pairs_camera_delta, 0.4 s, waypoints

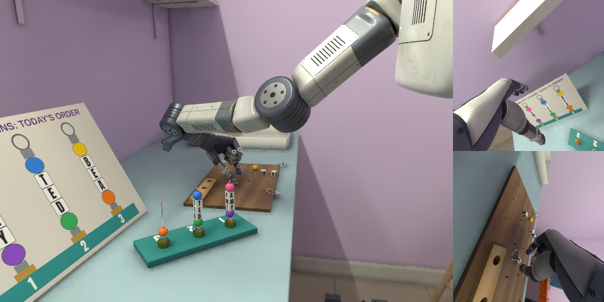R 22 61 998, 54 82 -18, 59 -22 78, 13, tips 15 27 125, 15 66 125, 7 44 75, -10 40 66, -22 39 59. L -217 -290 588, 2 97 26, 98 4 -21, 96, tips 15 12 123, 21 -106 124, 4 -106 125, -13 -107 122, -28 -104 102. Camera 364, -2 -97 -26

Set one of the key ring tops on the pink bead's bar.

R: position x=-1 y=+1 z=-2 rotation rx=-0.6 ry=+6.3 rz=+0.6 grip=-1 thumb thumb_x=+0 thumb_y=+0 thumb_z=-1 index index_x=+0 index_y=+0 index_z=+0 middle middle_x=+0 middle_y=+0 middle_z=+0 ring ring_x=+0 ring_y=+0 ring_z=+0 little little_x=+0 little_y=+0 little_z=+0 | L: position x=+0 y=+0 z=+0
